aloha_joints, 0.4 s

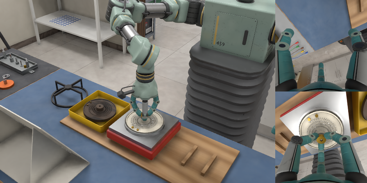R joints 103 27 -108 90 -106 94 -2, 538 -129 110, 0 0 -100, -82 -57 0, 19, tips 0 -16 146, 16 8 146, -15 9 146. L joints 110 52 -95 82 -125 128 -105, 529 369 239, 0 0 -100, 0 -100 0, 142, tips 0 82 147, 71 -41 147, -71 -41 147. Torso joints 354. Base. Camera 1244 338 779, -68 -48 -56, -57 82 0
[1.921, 0.899, -1.651, 1.435, -2.183, 2.242, -1.824, 1.00, 0.000, 0.082, 0.147, 0.071, -0.041, 0.147, -0.071, -0.041, 0.147, 1.806, 0.464, -1.880, 1.579, -1.856, 1.636, -0.037, 0.13, 0.000, -0.016, 0.146, 0.016, 0.008, 0.146, -0.015, 0.009, 0.146, 0.354, 0.000, 0.000, 0.000]

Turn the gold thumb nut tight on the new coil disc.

[1.921, 0.900, -1.651, 1.437, -2.183, 2.242, -1.824, 1.00, 0.000, 0.082, 0.147, 0.071, -0.041, 0.147, -0.071, -0.041, 0.147, 1.751, 0.477, -1.788, 1.582, -1.944, 1.725, 1.083, 0.03, 0.000, -0.002, 0.139, 0.000, 0.000, 0.136, 0.001, -0.001, 0.136, 0.354, 0.000, 0.000, 0.000]
